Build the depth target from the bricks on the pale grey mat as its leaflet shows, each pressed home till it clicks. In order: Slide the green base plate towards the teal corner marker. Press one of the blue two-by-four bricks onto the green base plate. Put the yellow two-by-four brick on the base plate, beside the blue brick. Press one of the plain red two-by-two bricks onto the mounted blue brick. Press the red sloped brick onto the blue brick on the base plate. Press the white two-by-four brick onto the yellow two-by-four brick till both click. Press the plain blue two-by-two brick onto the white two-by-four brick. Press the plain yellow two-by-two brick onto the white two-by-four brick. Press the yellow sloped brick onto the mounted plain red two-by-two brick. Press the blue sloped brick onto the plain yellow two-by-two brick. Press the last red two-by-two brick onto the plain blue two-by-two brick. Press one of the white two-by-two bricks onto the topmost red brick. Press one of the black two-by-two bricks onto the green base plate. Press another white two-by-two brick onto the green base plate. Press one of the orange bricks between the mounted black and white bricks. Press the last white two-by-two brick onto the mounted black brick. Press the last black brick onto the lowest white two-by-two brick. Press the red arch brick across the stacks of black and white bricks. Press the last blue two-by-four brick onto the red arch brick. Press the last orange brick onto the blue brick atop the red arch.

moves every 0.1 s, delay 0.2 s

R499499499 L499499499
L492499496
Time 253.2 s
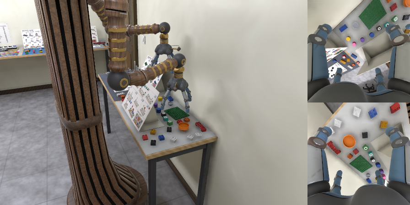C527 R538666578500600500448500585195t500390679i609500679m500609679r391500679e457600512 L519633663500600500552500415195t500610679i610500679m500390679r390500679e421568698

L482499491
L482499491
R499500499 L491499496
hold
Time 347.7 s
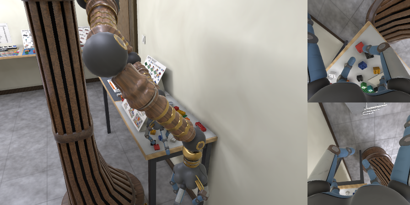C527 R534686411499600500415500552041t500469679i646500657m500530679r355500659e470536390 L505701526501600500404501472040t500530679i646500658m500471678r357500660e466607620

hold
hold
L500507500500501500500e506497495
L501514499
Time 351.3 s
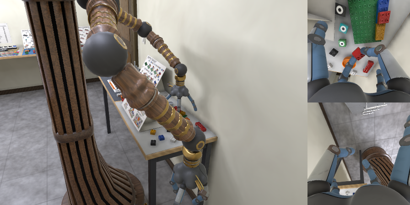C527 R534686411500600500415500552041t500469679i646500657m500530679r355500659e470536390 L544690608500600500521500598024t500521678i618500676m499477678r383500677e481564675

L490508550500524501500e488490519
L491508545500522501500e489492515
L493508536500518500500e491495511
L494509527500513500500e494499506
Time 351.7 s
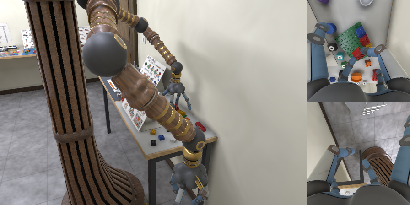C527 R534686411500600500415500552041t500469679i646500657m500530679r355500659e470536390 L540694632500600500557500582024t500521678i616500676m499477678r383500677e475559685

L497509516501507500500
L498509507501503500500
L498508501
L499505500
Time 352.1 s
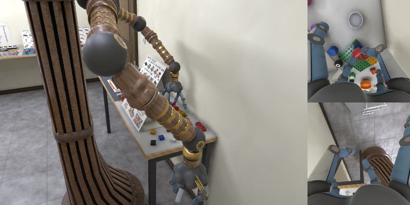C527 R534686411500600500415500552041t500469679i646500657m500530679r355500659e470536390 L538699642500600500570500571024t500521678i616500676m499477678r383500677e473560686

L499502500
hold
hold
L500500499499501498500
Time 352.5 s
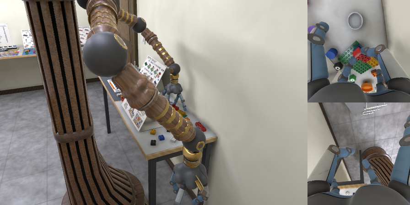C527 R534686411500600500415500552041t500469679i646500657m500530679r355500659e470536390 L538700642500600500570500571024t500521678i616500676m499477678r383500677e473561685

L500500499499501497500
L499501499499501498500
L499503500
L499503500
